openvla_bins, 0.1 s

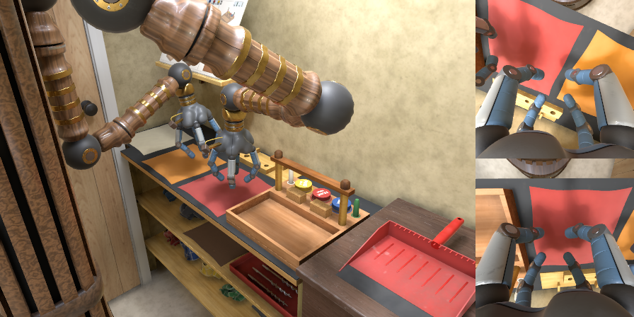R -12 60 1304, -1 86 51, 11 -51 85, 64, tips 0 -42 179, 41 0 179, 0 41 179, -42 0 179. L -127 -30 1439, 24 90 36, -94 31 -14, 64, tips 0 42 179, 41 0 178, 0 -41 179, -42 0 179. Base. Camera 1531, -5 -89 -46

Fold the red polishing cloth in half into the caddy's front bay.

130 132 131 128 128 128 84 128 128 128 128 128 128 128 128 128 128 128 128 131 133 125 130 135 135 83 128 128 128 128 128 128 128 128 128 128 128 128 128 128 128
